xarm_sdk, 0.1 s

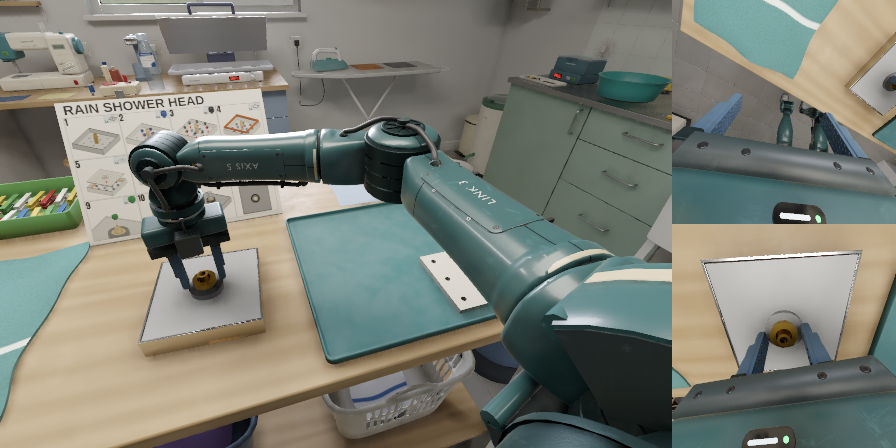R 540 -80 64, 0 0 -100, -18 -98 0, 46. L 480 244 254, 0 0 -100, 0 -100 0, 110. Base. Head -35 36. Camera 101 -50 444, 67 -46 -59, -57 -82 0
right.set_servo_cartesian([539.5, -80.4, 64.3, -179.9, -0.2, -10.3])
right.set_gripper_position(359)
left.set_servo_cartesian([480.4, 244.1, 253.5, -180.0, 0.0, 0.1])
left.set_gripper_position(850)
base.move(0.0, 0.0, 0.0)
head.move(-34.5, 35.9)

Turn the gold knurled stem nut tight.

right.set_servo_cartesian([538.7, -79.9, 64.3, -179.9, -0.2, 19.7])
left.set_servo_cartesian([480.5, 244.2, 253.2, -180.0, 0.0, 0.1])
base.move(0.1, 0.0, 0.0)
